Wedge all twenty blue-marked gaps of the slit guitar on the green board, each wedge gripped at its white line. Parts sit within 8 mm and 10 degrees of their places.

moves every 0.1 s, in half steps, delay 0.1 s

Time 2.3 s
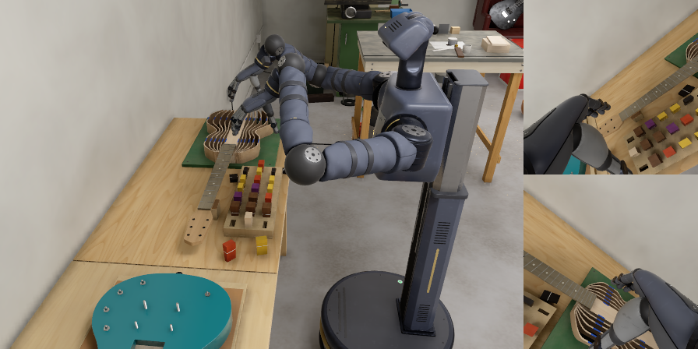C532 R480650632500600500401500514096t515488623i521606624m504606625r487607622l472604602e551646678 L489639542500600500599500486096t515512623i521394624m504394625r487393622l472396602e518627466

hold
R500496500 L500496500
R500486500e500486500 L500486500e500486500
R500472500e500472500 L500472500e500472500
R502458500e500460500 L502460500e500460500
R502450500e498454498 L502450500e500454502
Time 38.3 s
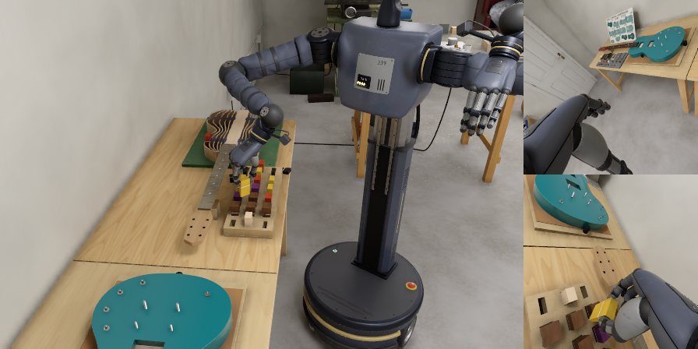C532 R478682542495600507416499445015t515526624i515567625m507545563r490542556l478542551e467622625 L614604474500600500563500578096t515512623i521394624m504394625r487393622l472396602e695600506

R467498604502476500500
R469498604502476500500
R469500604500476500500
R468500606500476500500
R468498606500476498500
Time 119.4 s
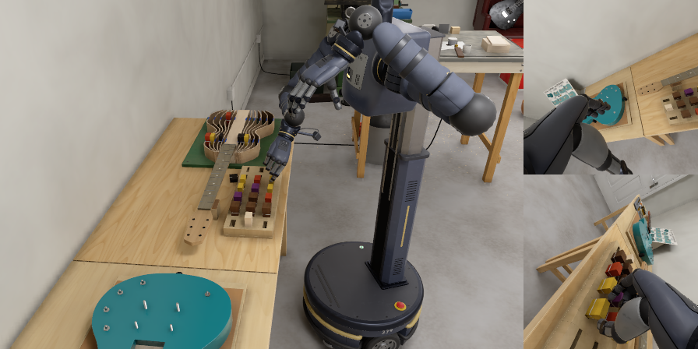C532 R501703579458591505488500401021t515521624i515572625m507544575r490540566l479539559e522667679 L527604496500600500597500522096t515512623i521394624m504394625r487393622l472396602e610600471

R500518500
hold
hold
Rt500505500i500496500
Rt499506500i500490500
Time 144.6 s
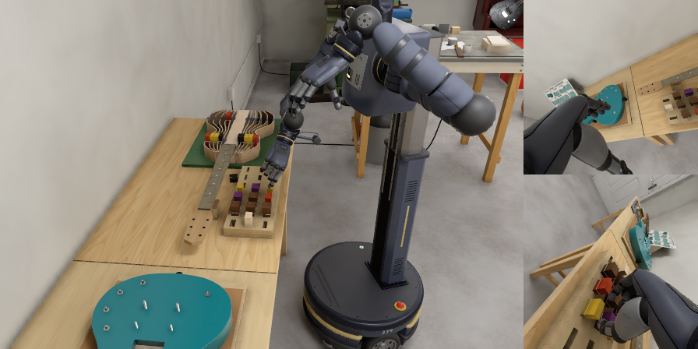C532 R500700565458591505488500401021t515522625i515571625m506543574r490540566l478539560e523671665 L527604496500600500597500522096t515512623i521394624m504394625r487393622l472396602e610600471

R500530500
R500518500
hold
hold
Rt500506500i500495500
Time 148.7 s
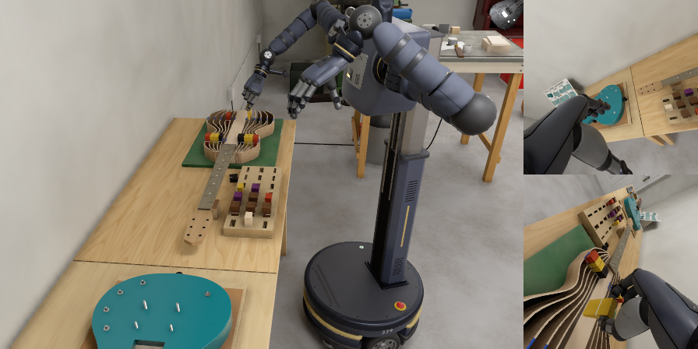C532 R479681692458591505487499401015t515526624i515568625m507545562r490543556l478542551e558594743 L527604496500600500597500522096t515512623i521394624m504394625r487393622l472396602e611600471

R486510588
R489520568
R494518539
hold
R500502500
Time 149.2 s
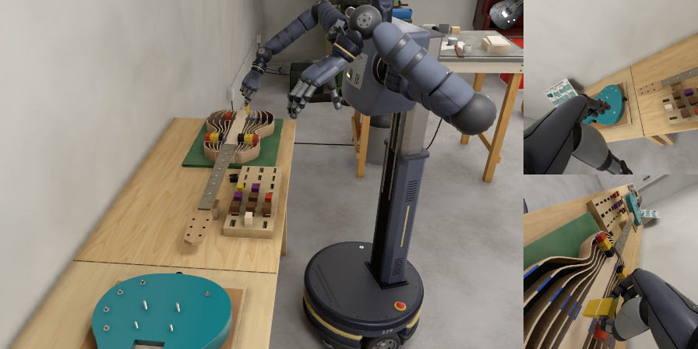C532 R476684710458591504488499401015t515526624i515568625m507545562r490543556l478542551e561596744 L527604496500600500597500522096t515512623i521394624m504394625r487393622l472396602e611600471

Rt500517495
hold
hold
R500520500500498500500t501520494i503481494
R500540502500494500500t502522493i504478493
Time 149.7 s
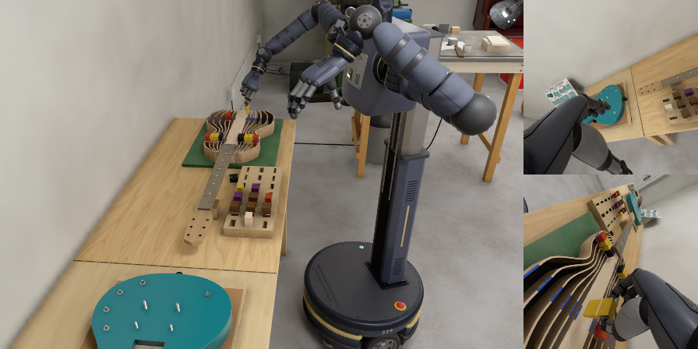C532 R476684710458591505488499401015t514526624i515568625m507545562r490543556l478542551e561596744 L527604496500600500597500522096t515512623i521394624m504394625r487393622l472396602e611600471

R500550502
R500550502
R500544504
R500536504
R503532506
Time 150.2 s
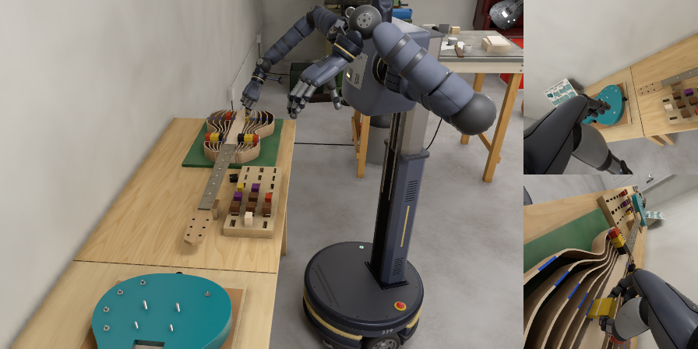C532 R476697711458591503490499400014t515527624i516568625m507545562r490543556l478542551e555601743 L527604496500600500597500522096t515512623i521394624m504394625r487393622l472396602e611600471

R503528506
R500518504
R500508502
hold
hold
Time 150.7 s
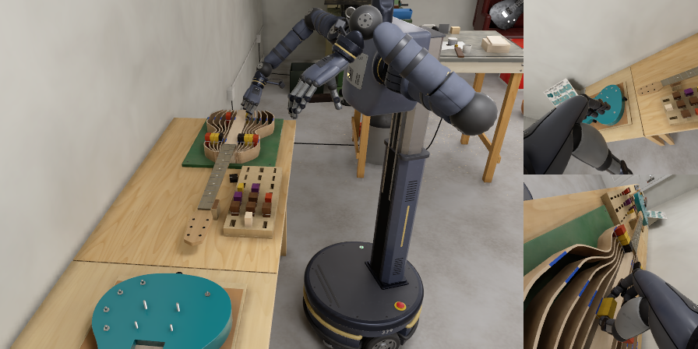C532 R477701711458590503490499400014t515527624i515568625m507545562r490543556l478542551e553604743 L527604496500600500597500522096t515512623i521394624m504394625r487393622l472396602e611600471

R500500500
R500494500
R500494500
hold
hold
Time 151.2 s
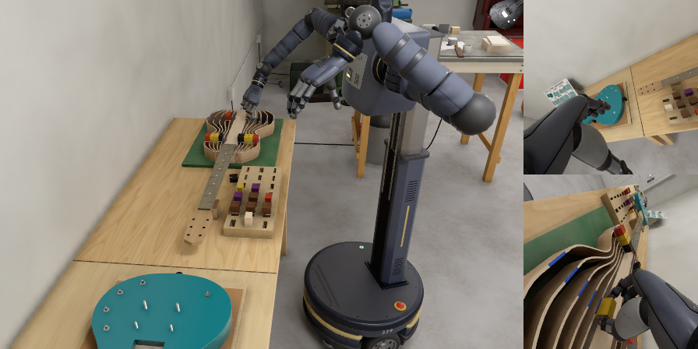C532 R476701711458591503490499400015t515527624i516568625m507545562r490543556l478542551e554604743 L526604496500600500597500522096t515512623i521394624m504394625r487393622l472396602e611600471

R500498500t501517495i502483495
R500496500t500506499i500494499
R500468500t500499500i500501500
R500434496t499498500i500502500
R503422472t500497500i501503500
R507432441t499492500i500508500m500499504r500499502l500499501
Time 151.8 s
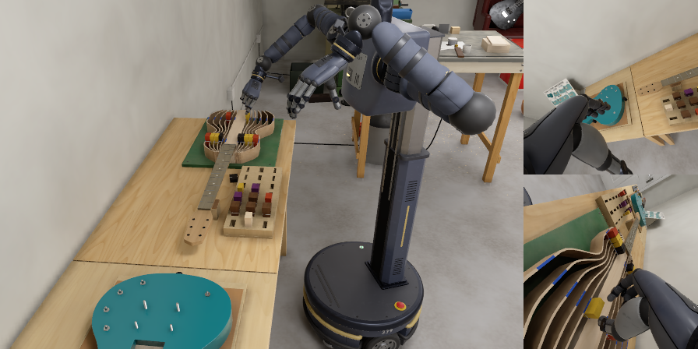C532 R476692711458591504490500400017t516525624i515569625m507545562r490543556l478542551e556600744 L526604496500600500597500522096t515512623i521394624m504394625r487393622l472396602e611600471

R508460413m500499506r500498506l501497503
R506488395r500498504l500498504
R505504387m500500506r500497504l501498506
R505508387t500499500m500500506r500498504
R508506390l501500504
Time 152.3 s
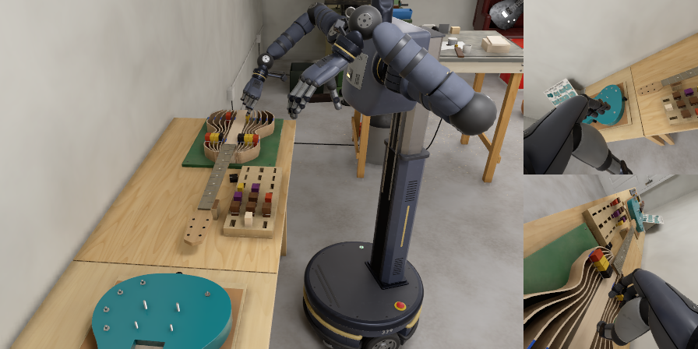C532 R478686685458591504490500400027t515518624i516576625m507544570r490540561l478539556e556599743 L527604496500600500597500522096t515512623i521394624m504394625r487393622l472396602e611600471

R508504392t500503500i499498500m500500503r500501504l501500503
R508504392i500497500
R506504389500502500500t501509499i501491499m500500499r500501500l500500499
R506504389t500501500i500499500m500500501r500500501l500500501
R506504389t500508499i500492499m500500499r500500499l500500499
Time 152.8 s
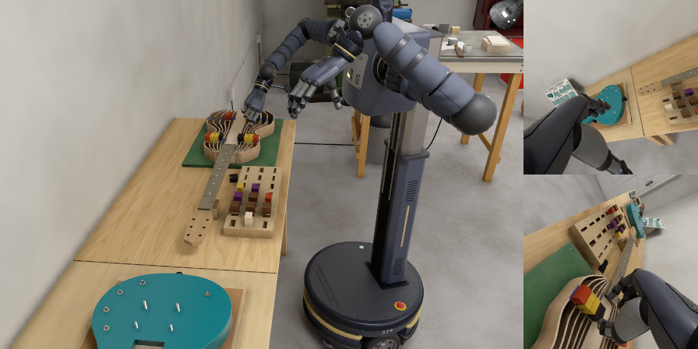C532 R481687656458591504490500400019t515523624i516571625m507544573r490540565l479539559e545613740 L527604496500600500597500522096t515512623i521394624m504394625r487393622l472396602e611600471

R507504386500502502500t499498500i499501500m500500501r500500501l500500501
R507504386
R507504386t500496501
R508506388
R508506388
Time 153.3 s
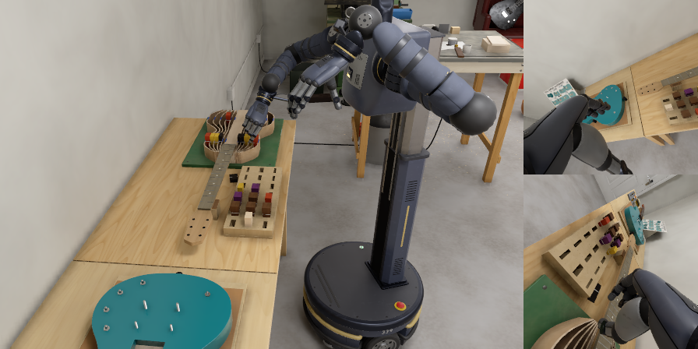C532 R483688625458591504489500401020t515522624i515571625m507544574r490540566l478539560e530637725 L527604496500600500597500522096t515512623i521394624m504394625r487393622l472396602e611600471

R507504386500500500500
R507504386
R509504386
R509504386
R509506386500502500500
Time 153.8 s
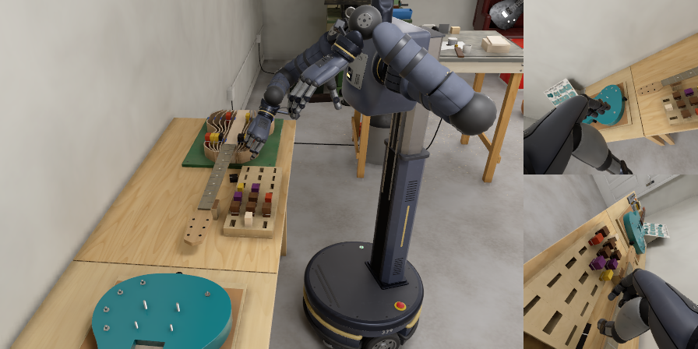C532 R485690595458591505489500401021t515522625i515571625m507544574r490540566l478539560e518654698 L527604496500600500597500522096t515512623i521394624m504394625r487393622l472396602e611600471

R508510388
R508514390e484518395
R507530415
R504544445
R503538475
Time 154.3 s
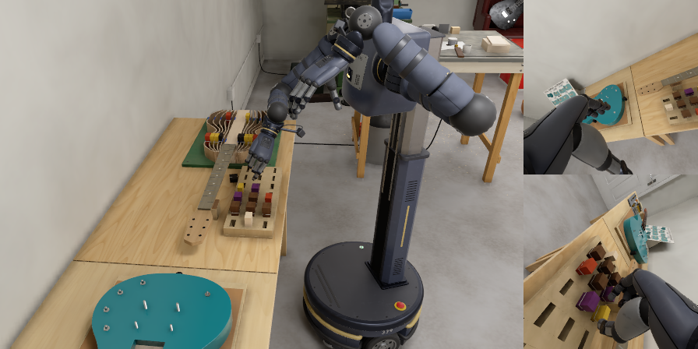C532 R487694570458591506488501401021t515522625i515571625m507544574r490540566l478539560e513661670 L527605496500600500597500522096t515512623i521394624m504394625r487393622l472396602e610600471

R501518494
hold
hold
R500514502
R498530500
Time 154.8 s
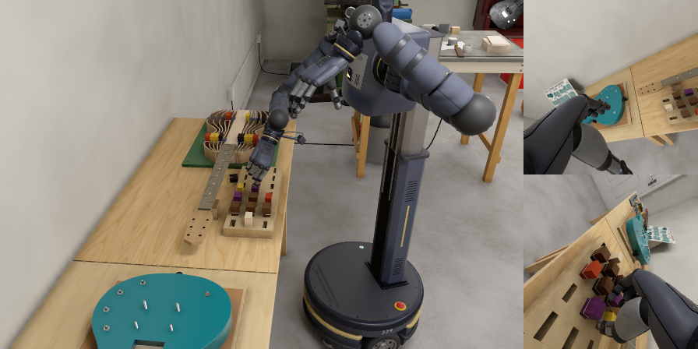C532 R487699566458591505488500401021t515522625i515571625m507544574r490540566l478539560e515663667 L527604496500600500597500522096t515512623i521394624m504394625r487393622l472396602e610600471

R498536502
R500530502
R500518502
hold
hold
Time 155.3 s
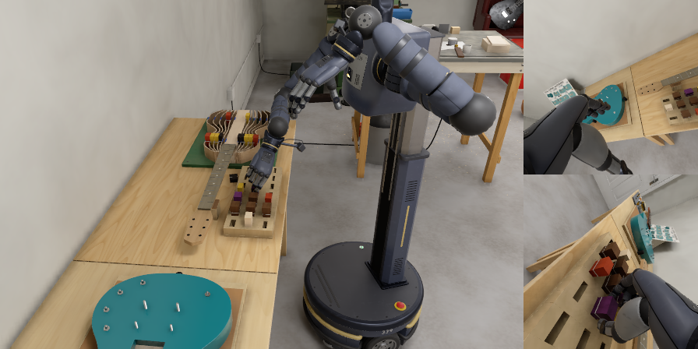C532 R487706567458591505488500401021t515522625i515571625m507544574r490540566l478539560e517665667 L527604496500600500597500522096t515512623i521394624m504394625r487393622l472396602e610600471

Rt500506500i500497501
Rt500507500i500490501
Ri500490500
R500500500t500502499i500497499
Rt501510497i502493497m500500499r500500499l501500499
Rt501516496i502488496m500500497r500500497l501500497
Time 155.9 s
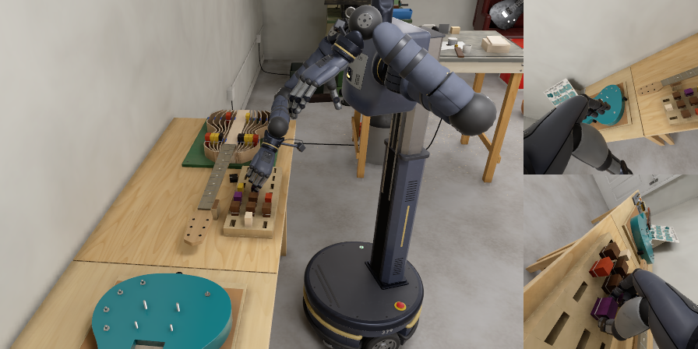C532 R487706567458591505488500401016t515524625i514568626m507544574r490540566l478539560e517665667 L527604496500600500597500522096t515512623i521394624m504394625r487393622l472396602e610600471

Rt501519495i502484495
Rt501517496m500500497r500500497
R500494500m500500497r500500497l501500497
R500466500m500500497
R500432502m500500497r500500497
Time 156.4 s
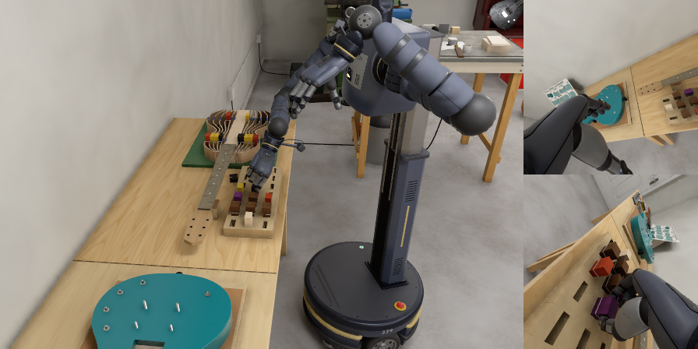C532 R487706567458591505488500401014t515526624i515568625m507544570r490540562l479539556e517665667 L527604496500600500597500522096t515512623i521394624m504394625r487393622l472396602e610600471

R499408508m500500497r500501497l500500498
R494402519
R486422552m500500497r500501497l500501498
R479452585
R474478606m500500497r500501498
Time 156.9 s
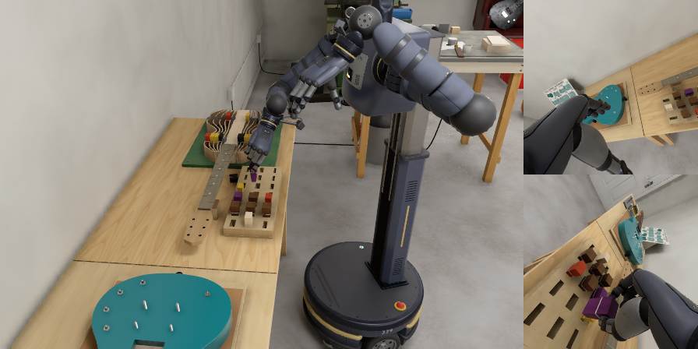C532 R485685572458591505488500401014t515526624i515568625m507544566r490541558l479539553e511659671 L527604496500600500597500522096t515512623i521394624m504394625r487393622l472396602e610600471

R472492610m500501498l500501499
R472500610e520466606
R472500608r499501499e524460606
R472498608
R474500608
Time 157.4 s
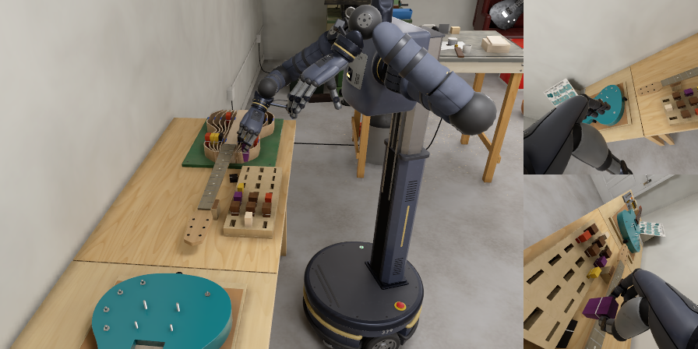C532 R478682600458591505488500401015t515526624i515568625m507545563r490542556l478541551e515651699 L527604496500600500597500522096t515512623i521394624m504394625r487393622l472396602e611600471

R472500610
R472500610
R472498610
R472498608
R472498608
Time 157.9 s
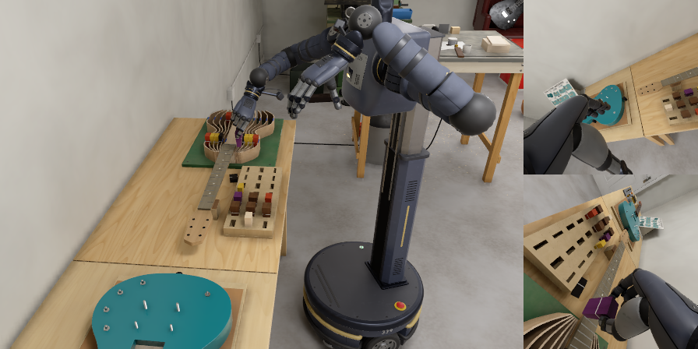C532 R470682629458591505488500401015t515526624i515568625m507545563r490542556l478541551e526637722 L527604496500600500597500522096t515512623i521394624m504394625r487393622l472396602e610600471

R472500608
R472500610
R472498610
R472498608
R472500608
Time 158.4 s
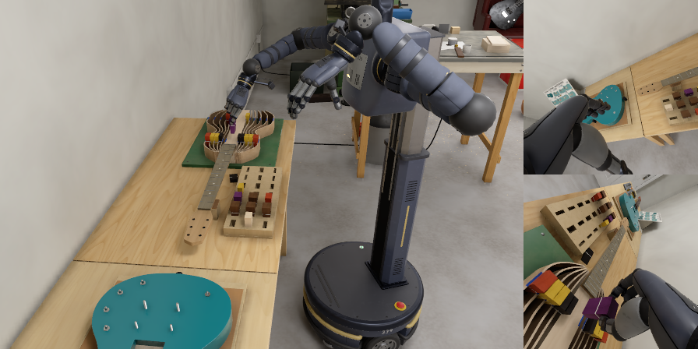C532 R463681659458591505488500401015t515526624i515568625m507545563r490542556l478541551e538621735 L527604496500600500597500522096t515512623i521394624m504394625r487393622l472396602e610600471

R472500608
R472498608
R474498608
R472498610
R472500608
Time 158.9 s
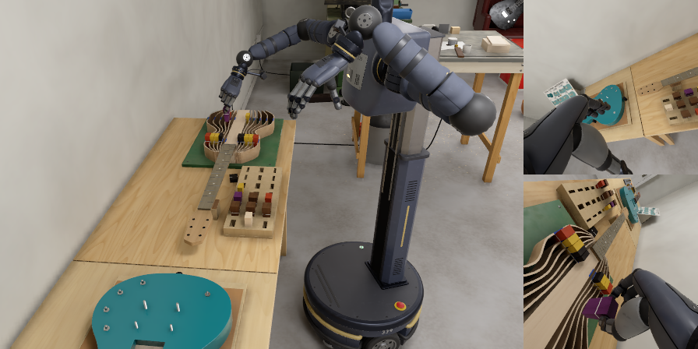C532 R455681688458591505488500401015t515526624i515568625m507545563r490542556l478541551e544614740 L527604496500600500597500522096t515512623i521394624m504394625r487393622l472396602e610600471

R473502604
R480514587
R485522564
R492518533
R497506510
